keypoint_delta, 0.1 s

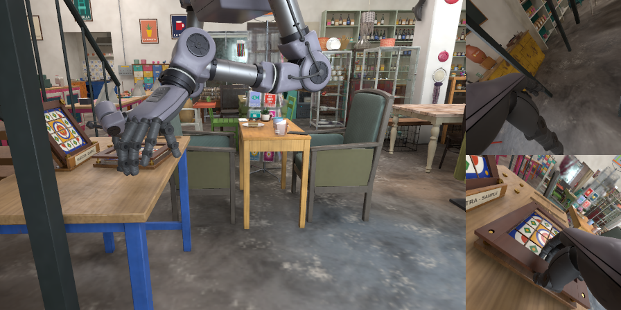R -455 328 1185, 0 100 6, 13 -6 99, 28, tips 16 26 124, 22 69 126, 5 69 125, -12 43 56, -28 40 50. L -154 157 540, 0 100 0, 63 0 78, 96, tips 15 12 123, 26 -105 124, 5 -106 125, -16 -106 122, -40 -102 103. Base. Camera 1162, 0 27 96, 100 1 0

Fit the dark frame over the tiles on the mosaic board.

R500510499501500507499500498t500499500i500501500m500501500r500500500l500500500 L500500500i500500500m500500500 B500500500
